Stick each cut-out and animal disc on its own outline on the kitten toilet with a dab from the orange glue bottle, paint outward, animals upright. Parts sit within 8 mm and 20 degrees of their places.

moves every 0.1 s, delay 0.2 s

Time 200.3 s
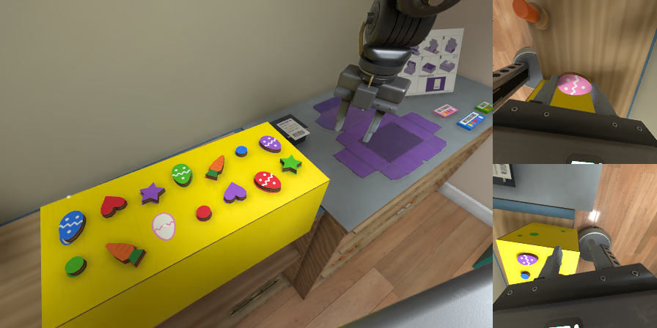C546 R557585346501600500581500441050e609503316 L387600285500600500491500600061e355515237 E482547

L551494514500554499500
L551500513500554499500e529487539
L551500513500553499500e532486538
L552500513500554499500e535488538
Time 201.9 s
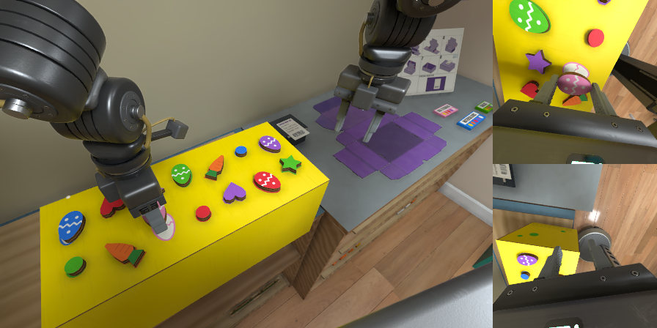C546 R557585346500600500581500441050e609504315 L461595304500600500551500414061e406502285 E482547

hold
hold
L500504500500498500500
L500509500500497500500
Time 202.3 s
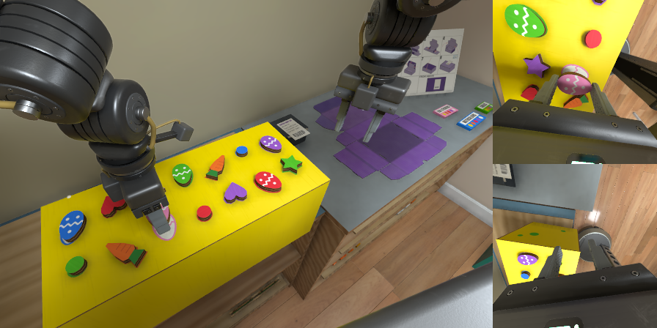C546 R557585346500600500581500441050e609504316 L461596304500600500550500414061e407502285 E482547

L499518500500497500500
L500524500
L500522500
L500514500
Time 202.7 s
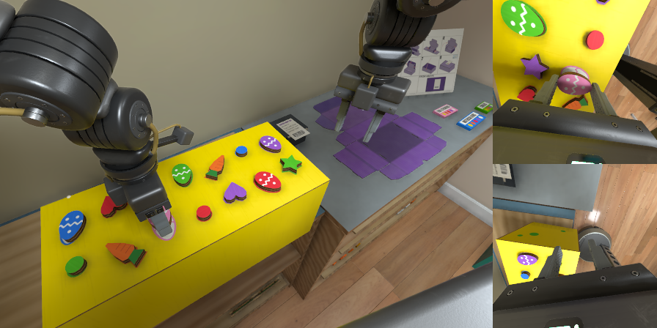C546 R557585346500600500581500441050e609504316 L461601304500600500553500415061e407507288 E482547

hold
L500502499500500500510
hold
hold
